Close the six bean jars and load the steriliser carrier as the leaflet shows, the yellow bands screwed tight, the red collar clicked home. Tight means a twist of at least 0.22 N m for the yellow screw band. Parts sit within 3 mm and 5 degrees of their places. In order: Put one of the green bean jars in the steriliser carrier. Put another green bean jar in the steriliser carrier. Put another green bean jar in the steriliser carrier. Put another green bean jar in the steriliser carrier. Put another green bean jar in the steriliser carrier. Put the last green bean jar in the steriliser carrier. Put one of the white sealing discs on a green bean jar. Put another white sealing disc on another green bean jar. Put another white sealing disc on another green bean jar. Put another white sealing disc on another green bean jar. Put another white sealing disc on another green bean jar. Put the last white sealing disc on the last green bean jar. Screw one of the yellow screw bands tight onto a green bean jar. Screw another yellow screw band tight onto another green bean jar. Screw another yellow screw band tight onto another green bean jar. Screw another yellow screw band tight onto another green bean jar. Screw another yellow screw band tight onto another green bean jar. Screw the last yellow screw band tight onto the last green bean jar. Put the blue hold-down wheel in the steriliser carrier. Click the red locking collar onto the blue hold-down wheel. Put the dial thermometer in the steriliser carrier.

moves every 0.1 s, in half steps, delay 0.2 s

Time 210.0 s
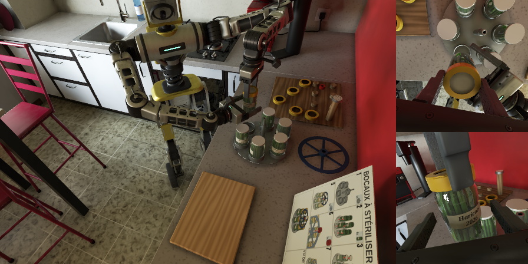C546 R541666445583511555555500416095e427645430 L538652443500600500446500416058e576602504

R500500500500500500460
R500500500500500500460
R500500500500500500460
hold
L500498500500506500500
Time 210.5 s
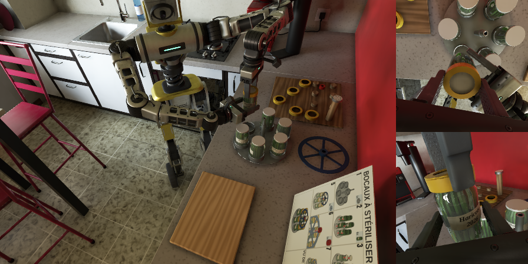C546 R541666445583511554555500416057e427645430 L538652443500600500446500416058e576602504

L500498500500544500500
L500498500500588500500e501504498
L500498500500608500500
L500498500500612500500
R499500502 L500498500500612500500e501506498
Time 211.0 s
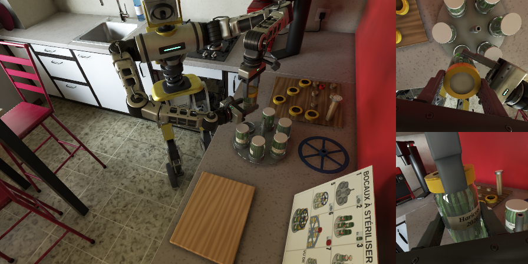C546 R541666445583511554555500416057e427645430 L538652443500600500416500445058e577603503

L500498500498612499500
L498498499498612499500
L498498499498612499500e501504498
L500498500500612500500
L500498500498612499500
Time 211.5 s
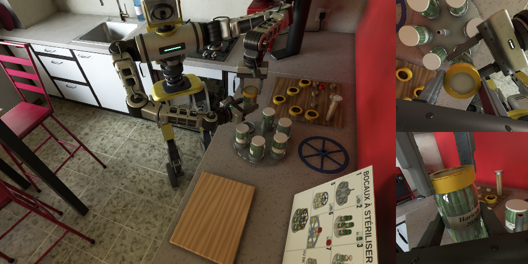C546 R541666445583510554555500416057e426645430 L538652443500600500410500543058e577606503

L500498500498612499500e501506498
L500498500498612499500
L500498500500612500500
L500498500500612500500e501506498
R500500500 L500498500498612499500
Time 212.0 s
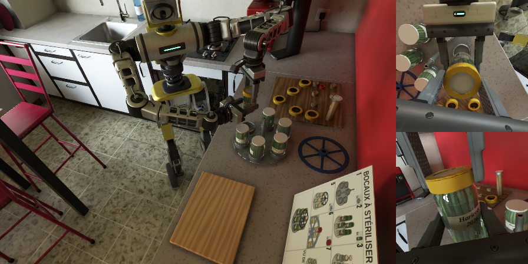C546 R541666445583511554555500416057e426645430 L538653443500600501500499600058e577608502

L498498499498612499500
L498498499498612499500e501506498
L500498500499612502500
L500498500497612501500e500504500
L500498500497604501500
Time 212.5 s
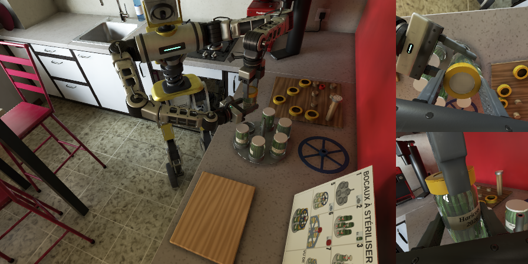C546 R541666445583511554555500416057e426645430 L538653443501600500580499560058e578610502

L500498500498568499500
L497498501500530500500
hold
L500498500500508500500
L500498500500510500500
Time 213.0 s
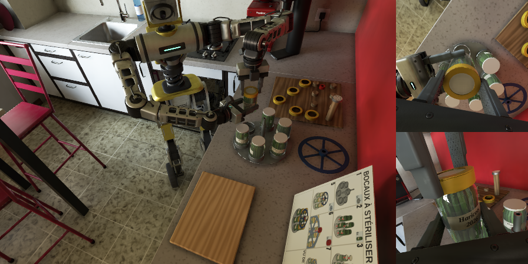C546 R541666444585511552552500415057e425645430 L538653443500600500600500507058e578611502

L500498500500510500500
L498498499500510500500
hold
hold
hold
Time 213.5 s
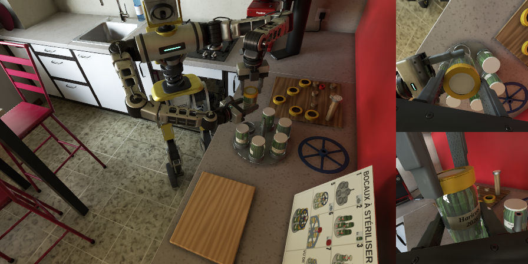C546 R541667444585511552553500415057e426645430 L538653443500600500600500504058e578611502

L499498502
hold
R498498506
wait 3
R499498504498494499538
hold
hold
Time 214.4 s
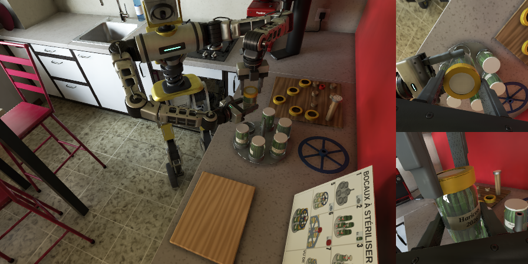C546 R541666445584511553553500415059e425645430 L538653443500600500600500504058e578611502

R499502497500498500500
R485502490 L500496500500476500500
R459500473 L500496500500438500500e499492502
R432498455 L500496500500412500500
R417498445 L498498499500406500500
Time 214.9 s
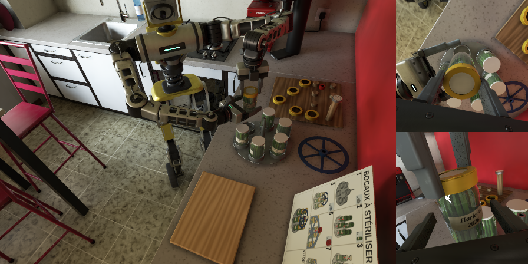C546 R539666444583511554555500416095e423645429 L538653443500600500599500514058e578610502

R417498439499504502500 L498498499500406500500e497488501
R426494432499510504500 L500498500500404500500
R447492444499510504500 L499498502500426500500
R474494472499506502500 L499498502502462501500
R495498496
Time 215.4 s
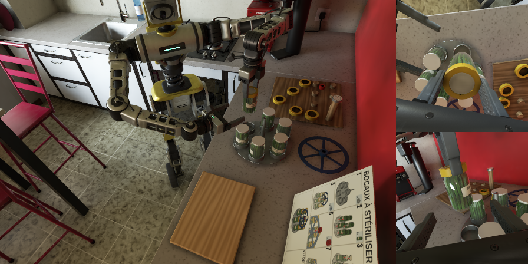C546 R518665427586513549550500413095e405642425 L538653443500600499551500586058e578609502

hold
hold
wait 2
R501502498
hold
hold
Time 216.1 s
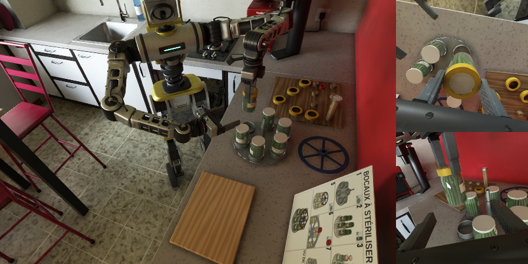C546 R517665426586513549549500413095e404642425 L538653443500600500547500588058e577609502

hold
R484492474499510502500 L500524500
R470486447499520504500e461478495 L498554499
R463482431498524506500e454474497 L497578501
R464482434497524503500e458478498 L497584501
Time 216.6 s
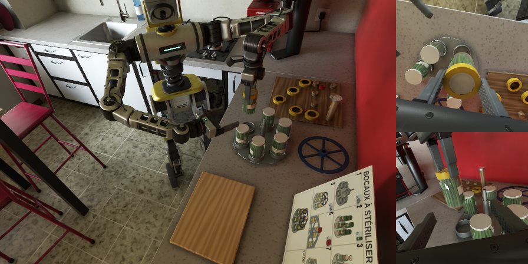C546 R513663419590515540541500409095e400640424 L538660443500600500547500588058e578611502

R464482434497526501500 L501582503
R463484436500526500500 L499570502
R463480436501524498500 L500554500
R463480436499524497500 L500540500
R464480434500524496500 L500532500
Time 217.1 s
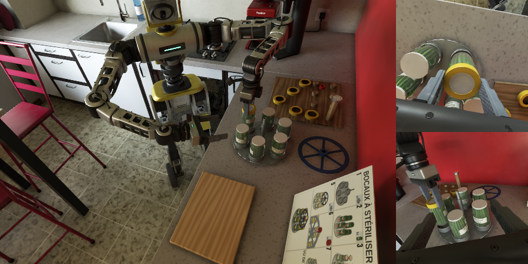C546 R505659403596516521521500402095e389636425 L538679443500600500547500588058e579618502

R466482439500524494500 L499530502e498504495
R479490461501516496500 L500518500
R492496488
L500500500500500500500
hold
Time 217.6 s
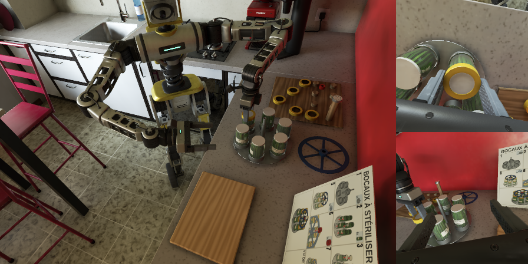C546 R498655391599513505505500400095e383636426 L538685443500600500547500588058e579619501

R500500500 L500502500500500500515
hold
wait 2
R499500497 L499496502
R490494483499506497500 L503472503500498500500
R482490469500512496500 L509448506500492500500
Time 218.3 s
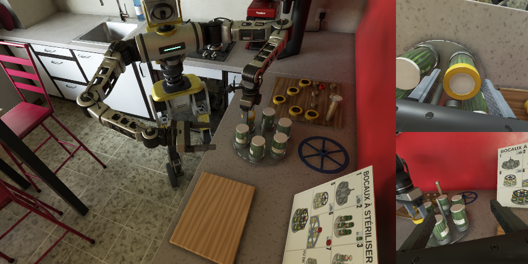C546 R498656391599513505505500400095e383636426 L538685443500600500547500588073e579619501

R486492477 L526452521500474500500
R495496491501502498500 L549472539500454500500
L567488553500438500500
L575496560500428500500
L575500565500424500500
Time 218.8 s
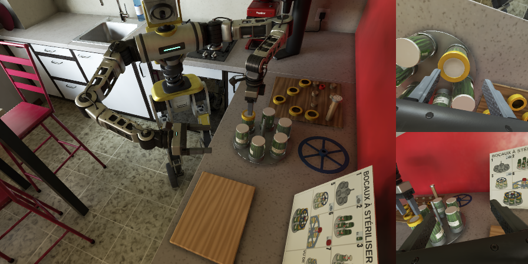C546 R496654387599511500500500400095e382637426 L545676449500600500524500597073e582618514

L575504567500424500500
L575516567503426499500
L572530568503428499500
L567544568500430500500
L564552567500430500500
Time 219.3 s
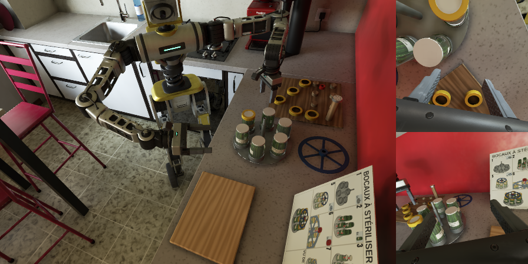C546 R496654387599510500500500400095e382637426 L565678466500600500457500590073e583624538

L561556568500432500500e478516571
L560556565501434498500e476516564
L552548560501442498500e479512552
L540538546500454500500e483508536
L522522526500474500500
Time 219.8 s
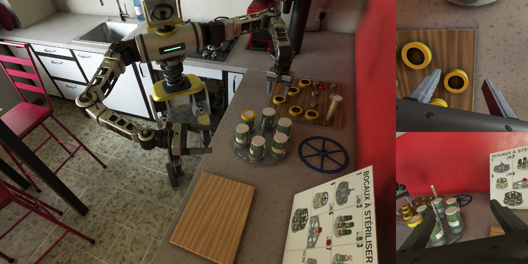C546 R496654387599511500500500400095e382637426 L581692484500600500412500547073e577628557

L508506507
hold
hold
L498526499
L499550497
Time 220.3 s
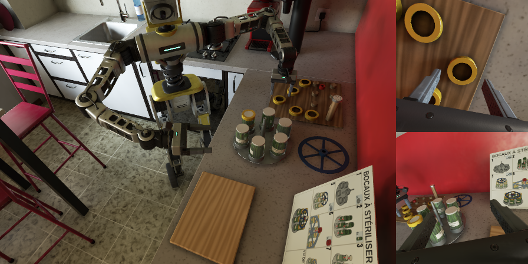C546 R496654387599511500500500400095e382637426 L585695489500600500405500532073e576628559

L501550498
L500536500
R500500500 L500518500
L500506500
hold
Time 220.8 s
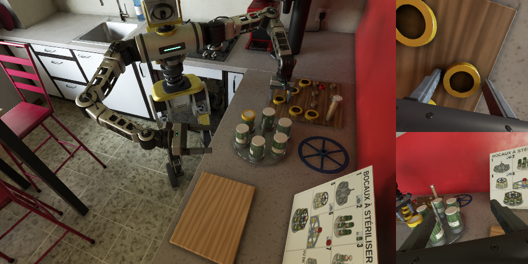C546 R496654387599511500500500400095e382637426 L585706488500600500405500532073e577627556

L500500500500500500471
hold
hold
hold
hold
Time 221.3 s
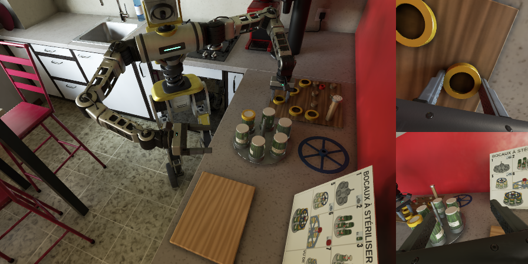C546 R496654387599511500500500400095e382637426 L585706488500600500405500532057e577627556

hold
L494470493500492500500
L485442483500482500500
L468432461500460500500
L452436442502438501500
L443436432502428501500
L442438429500426500500
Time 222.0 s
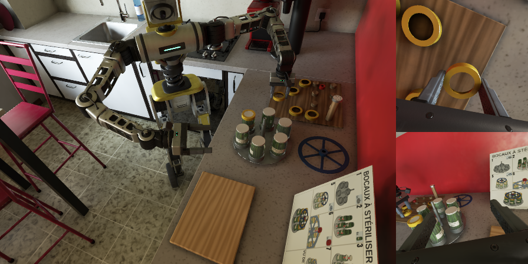C546 R496654387599511500500500400095e382637426 L581694483501600500401501512058e579627552

L442440429499424502500
L442442429499422502500
L442448429500422500500e508472415
L440454429500422500500e502464410
L440462429500422500500
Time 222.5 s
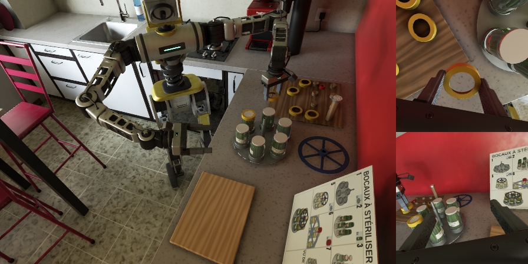C546 R496654387599511500500500400095e382637426 L565678464500600500416500446058e583622531

L442468429500422500500
L443472427497424501500
L442474429497424501500
L442476429500422500500
L442484429500422500500
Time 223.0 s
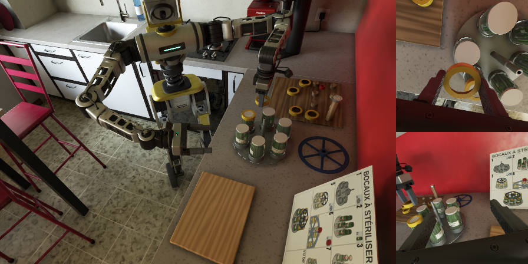C546 R496654387599511500500500400095e382637426 L550669445500600500471500404058e580614508

L445502433498428499500e465482426
L452520442498436499500e467490437
L466540456497452501500e474502453
L477552471499468502500e483516467
L490536487
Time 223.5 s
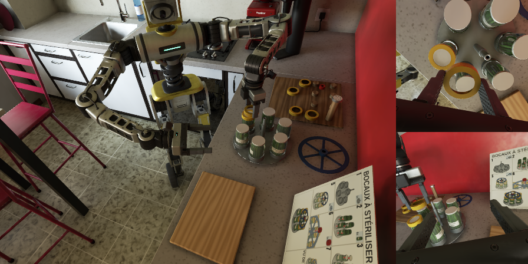C546 R496654387599511500500500400095e382637426 L536669428500600500535500406058e572611489

L497512497498496499500
L500500500
L500500500500500500500
hold
L498502499
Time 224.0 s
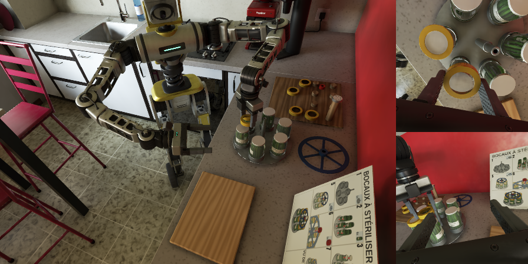C546 R496654387599511500500500400095e382637426 L534675425500600500544500410058e571613487

L484512491
L472524484
L474530485
L484528491
L493526497
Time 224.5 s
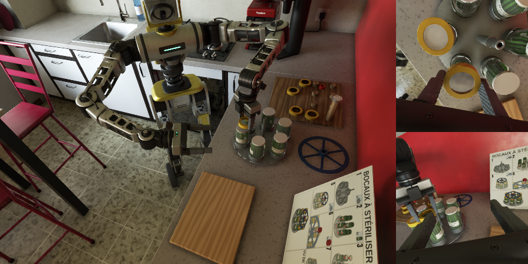C546 R496654387599511500500500400095e382637426 L530679423500600500544500410058e568614483

L498524499
L500516500
hold
hold
L500510500500544500500
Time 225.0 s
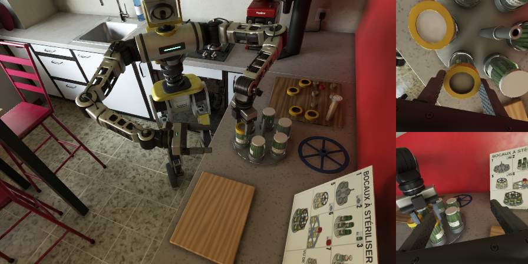C546 R496654387599510500500500400095e382637426 L528683422500600500544500410058e568616481

L500512500500588500500e503504503
L502512501500608500500e503504503
L502512501500610500500e502508501
L502512501500610500500e502510501
L502512501500610500500e502510501
